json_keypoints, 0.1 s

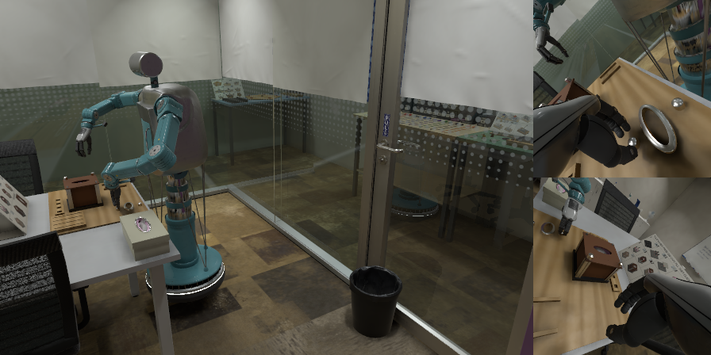R 418 -249 951, 0 0 -100, 70 71 0, 30, tips 15 25 124, 24 69 126, 7 70 125. L 345 178 789, 0 0 -100, -2 100 0, 25, tips 15 -27 125, 24 -67 126, 6 -67 126. Base. Camera 530 2005 1517, -45 -82 -34, -87 49 -2
{"right": {"points": [418.4, -248.5, 1070.7, 400.6, -266.4, 950.8, 435.8, -230.9, 950.6], "thumb": [15.0, 24.6, 124.5], "index": [24.1, 69.4, 125.7], "middle": [6.8, 69.7, 125.1]}, "left": {"points": [345.3, 178.3, 909.4, 345.0, 200.7, 789.4, 345.9, 156.0, 789.4], "thumb": [15.2, -26.9, 124.7], "index": [23.8, -66.7, 125.6], "middle": [6.5, -66.5, 125.6]}, "base": [0.0, 0.0, 0.000]}

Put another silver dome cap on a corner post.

{"right": {"points": [418.4, -248.5, 1070.7, 400.5, -266.4, 950.8, 435.9, -230.7, 950.7], "thumb": [15.1, 24.3, 124.5]}, "left": {"points": [344.4, 178.7, 894.4, 344.2, 201.2, 774.5, 345.0, 156.6, 774.4], "thumb": [15.2, -27.0, 124.8], "index": [23.8, -66.2, 125.5], "middle": [6.5, -65.6, 125.2]}}
